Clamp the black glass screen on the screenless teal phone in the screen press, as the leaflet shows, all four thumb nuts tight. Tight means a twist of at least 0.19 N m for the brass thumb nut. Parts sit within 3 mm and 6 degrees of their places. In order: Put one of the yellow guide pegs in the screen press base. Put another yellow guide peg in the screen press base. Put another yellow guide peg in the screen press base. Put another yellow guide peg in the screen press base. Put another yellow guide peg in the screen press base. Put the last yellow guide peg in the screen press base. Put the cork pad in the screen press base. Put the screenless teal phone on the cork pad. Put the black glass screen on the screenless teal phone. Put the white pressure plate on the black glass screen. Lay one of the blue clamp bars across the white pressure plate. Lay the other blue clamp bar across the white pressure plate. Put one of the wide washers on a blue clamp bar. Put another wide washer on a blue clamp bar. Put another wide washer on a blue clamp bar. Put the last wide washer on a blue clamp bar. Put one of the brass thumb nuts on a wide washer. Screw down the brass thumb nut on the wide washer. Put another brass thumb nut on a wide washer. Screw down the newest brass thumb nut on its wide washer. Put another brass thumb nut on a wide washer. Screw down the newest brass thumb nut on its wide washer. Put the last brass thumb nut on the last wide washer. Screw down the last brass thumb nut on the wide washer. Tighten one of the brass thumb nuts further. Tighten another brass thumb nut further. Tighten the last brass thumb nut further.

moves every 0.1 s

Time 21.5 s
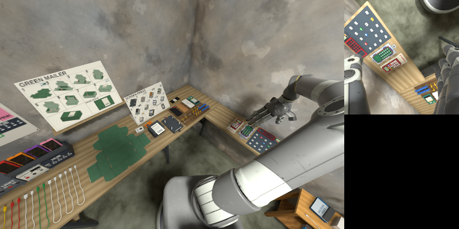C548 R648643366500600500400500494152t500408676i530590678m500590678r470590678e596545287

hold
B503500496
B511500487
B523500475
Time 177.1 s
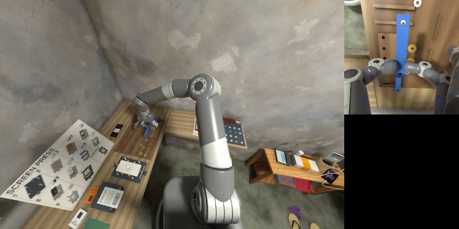C548 R451681377499600500402499522012t500480658i530596676m500516660r470596676e531564341

R469496448
R469498448
R468498448
R468500448499500499500e475497492
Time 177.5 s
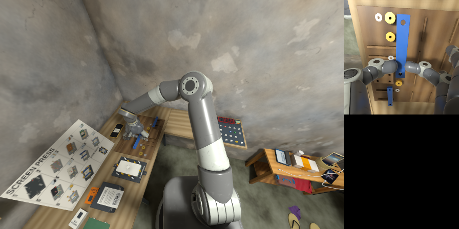C548 R437680354500600500402500522012t500480658i530594676m500516660r470595676e521559336

R469501449e474500493
R469504449e472501492
R469505449e470503491
R471508451e469506492
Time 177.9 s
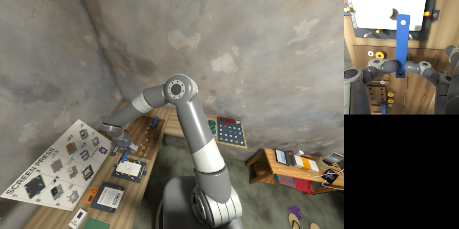C548 R424682331501600500402501522012t500480658i530594676m500516660r470595676e508559332

R475512458499499500500
R482513469
R490513482500500500500
R495510492
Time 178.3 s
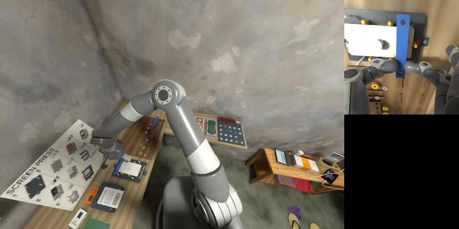C548 R417687319502600500402502522012t500480658i530594676m500516660r470595676e497562330

hold
R500500500
hold
hold
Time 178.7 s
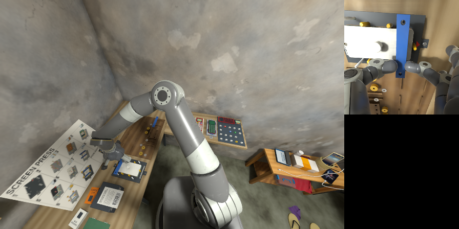C548 R416688319501600500402501521012t500480658i530594676m500516660r470595676e496563330

R500503500498500500500
R500506499497501501500
R500507500
R500506500
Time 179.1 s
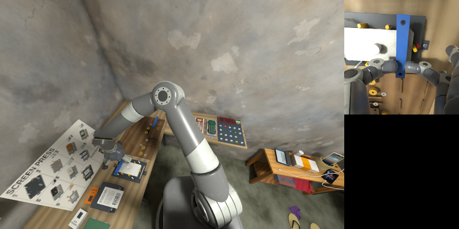C548 R416691318501600497403501522012t500480658i530594676m500516660r470595676e496565331

R500507500
R500507500
R500507500
R500506500
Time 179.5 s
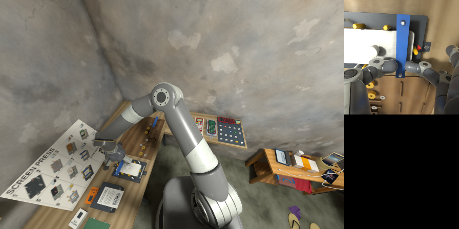C548 R416694318501600497403501522012t500480658i530594676m500516660r470595676e495567332

hold
hold
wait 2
Rt500505498m500493497
Rt500502499m500497499
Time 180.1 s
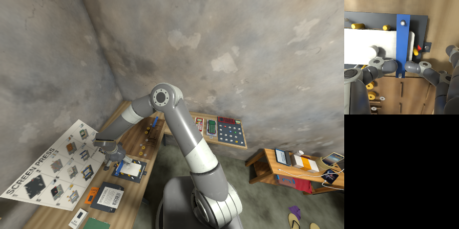C548 R416695318501600497402501522012t500480658i530594676m500516660r470595676e495567332

Rt500499500m500501500
Rt500497500m500502500
Rm500503500
Rt500498500i500510495m500503500r500510495
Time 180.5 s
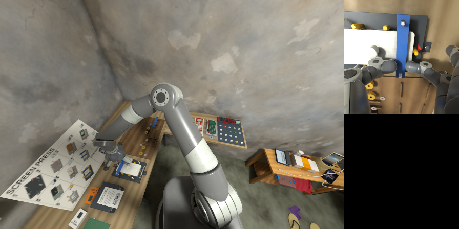C548 R416694318501600497402501522016t500478658i530594676m500517660r470595676e495567332

Ri500516491r500517491
Ri500522488r500523486
R501498500t500499500i500516490m500502500r500518487
R501491500i500512491r500510492
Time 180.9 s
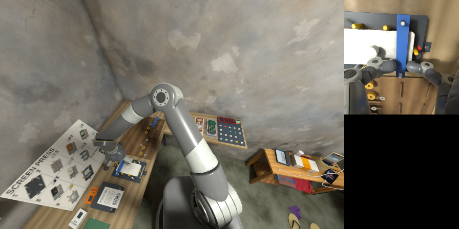C548 R416694318501600497402501522018t500478658i530614666m500519660r470615666e495567332

R501485502i500506494r500505496
R506484512i500508493r500503497
R512486524r500505496e518494505
R518488538500500500500r500505496e524496509
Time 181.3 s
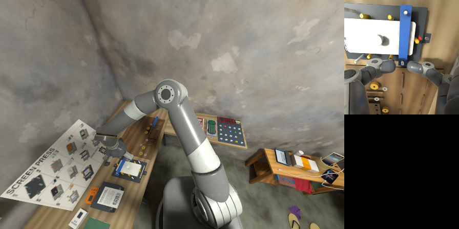C548 R418688322500600497402501522020t500477658i530618662m500521660r470618663e501563332

R522491547i500503497r500508493e527498511
R524494551501500500500i500505496r500505496e527500511
R525496552i500503497
R525497552
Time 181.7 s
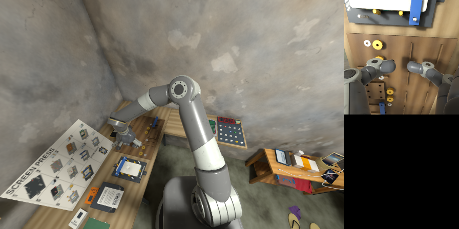C548 R429684346500600498402500522020t500477658i530621661m500521660r470624657e512563337

R525498552i500505496
R525500552501500501500i500505496
R525500552e519510511
R525501552e517513512
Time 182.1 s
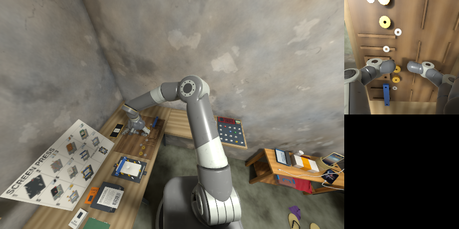C548 R440684370499600498402499522020t500477658i530623658m500521660r470625657e521566342

R524502552501500500500e514513511
R524503552
R525504552
R525506552501500501500
